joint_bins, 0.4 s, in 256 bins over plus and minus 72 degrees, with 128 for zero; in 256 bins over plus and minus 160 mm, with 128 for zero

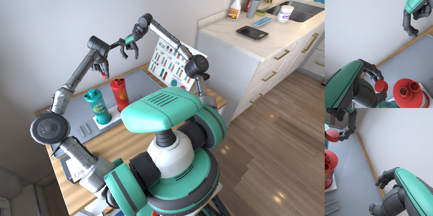R joints 137 34 -80 61 104 -86 -8, 662 -168 274, -1 -1 -100, 77 64 -1, 44, tips 15 17 124, 23 76 125, 6 76 125, -10 40 66, -21 39 59. L joints 152 20 -93 78 94 -90 59, 592 18 284, 0 -1 -100, -100 -2 0, 24, tips 16 -28 124, 24 -67 125, 6 -67 125, -11 -43 56, -22 -42 50. Torso joints 85. Base. Camera -116 193 786, 53 -39 -75, -61 -79 -2

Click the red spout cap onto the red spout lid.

128 128 128 128 128 128 128 116 128 128 128 128 128 128 128 128 128 128 128 128 128 128 128 129 122 129 130 130 127 135 25 127 128 128 128 128 128 128 128 128 128 128 128 128 128 128 128 128 128 128
